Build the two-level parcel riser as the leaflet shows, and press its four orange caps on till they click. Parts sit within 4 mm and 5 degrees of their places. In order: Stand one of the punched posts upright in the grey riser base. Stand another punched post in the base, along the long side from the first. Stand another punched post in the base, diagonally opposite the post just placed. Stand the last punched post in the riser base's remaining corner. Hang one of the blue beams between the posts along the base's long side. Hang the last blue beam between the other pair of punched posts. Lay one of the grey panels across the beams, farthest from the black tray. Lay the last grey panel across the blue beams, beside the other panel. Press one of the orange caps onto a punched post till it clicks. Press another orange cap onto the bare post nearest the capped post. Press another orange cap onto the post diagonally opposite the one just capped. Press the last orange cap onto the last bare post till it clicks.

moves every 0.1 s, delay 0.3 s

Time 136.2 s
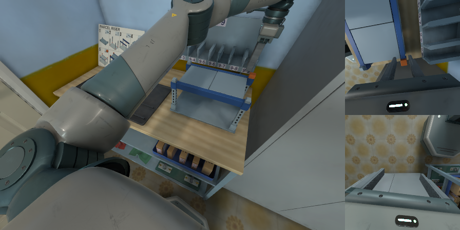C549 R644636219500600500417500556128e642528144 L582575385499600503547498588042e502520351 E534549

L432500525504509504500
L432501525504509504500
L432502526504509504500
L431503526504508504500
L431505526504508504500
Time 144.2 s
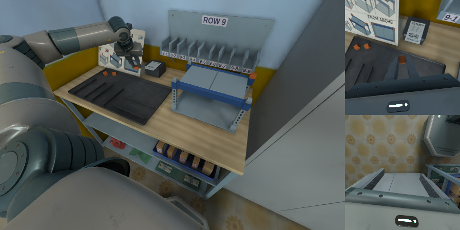C549 R645636219500600500417500556128e643529144 L448597427500586550600501499025e381542341 E534549

L555478461500505499500e525480516
L554479460499506499500e527478516
L554479460499506500500e531476517
L554480460499506500500e535477518
L554480461500505500500e539475518
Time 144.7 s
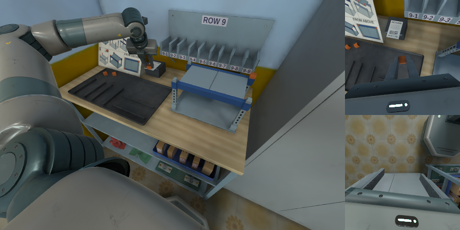C549 R645636219500600500417500556128e643529144 L470589411504586550600500491025e389536347 E534549

L554481460500505500500e542474517
L554482460500506500500e544474516
L555482460499506500500e547474515
L555484460499506500500e550474513
L555486459499506500500e553474511
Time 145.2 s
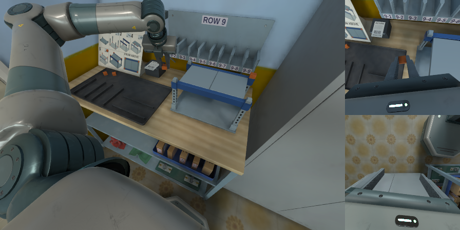C549 R645636219500600500417500556128e643529144 L493580395508586550599501483025e405525354 E534549

L555487459500506499500
L555488459500506499500
L555490459500506499500
L556492459500506500500e562478502
L556493459500506500500
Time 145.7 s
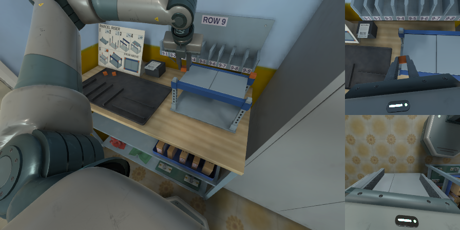C549 R644636219500600500417500556128e643528144 L516574379512587549597501475025e427515359 E534549

L556494459500506500500
L556496459500506499500
L555498459500506499500e563489492
L555498459499506499500e562490489
L555498459499506499500e562491486
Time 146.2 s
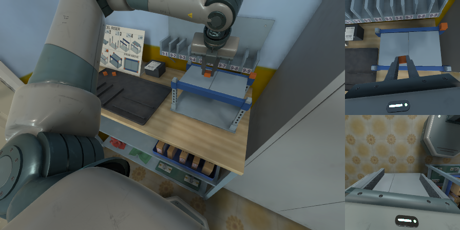C549 R644636219500600500417500556128e643528144 L540571362515587548594501467025e453507359 E534549

L553498460500506499500e560493484
L549501463500505499500e555496484
L540507470500504499500
L529514478500504500500
L516515487
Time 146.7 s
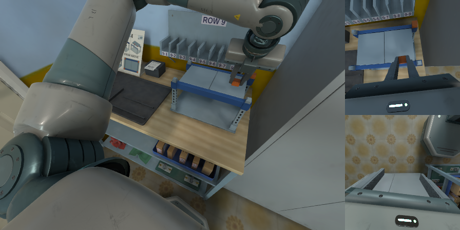C549 R644636219500600500417500556128e643529144 L563571345520587546592501460025e478503354 E534549

L507513494
L501508498
L499505499
hold
L499500500
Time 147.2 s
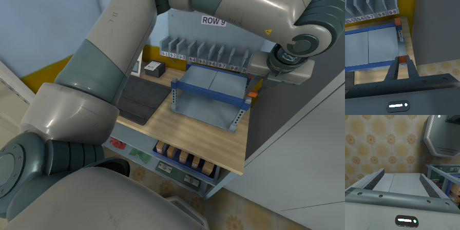C549 R644636219500600500417500556128e642529144 L573576338521587545590501456025e487505352 E534549

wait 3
L498499500
L497499501
hold
L497499501
hold
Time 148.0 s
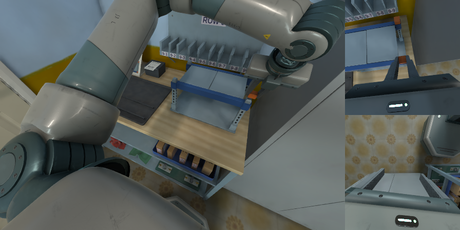C549 R644636219500600500417500556128e643529144 L573577338521587545590501456025e487506352 E534549

hold
hold
L498505499500500499500
L498511500
L498516500500499499500
L498517500
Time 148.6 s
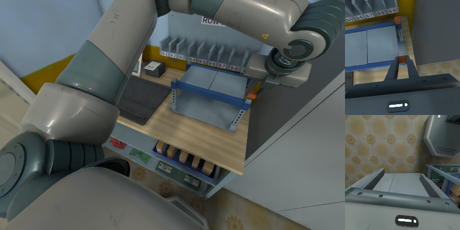C549 R644636219500600500417500556128e643529144 L573577339521587545590501456025e487506352 E534549

L499517499
L499516499
L499514499
L498515500
hold
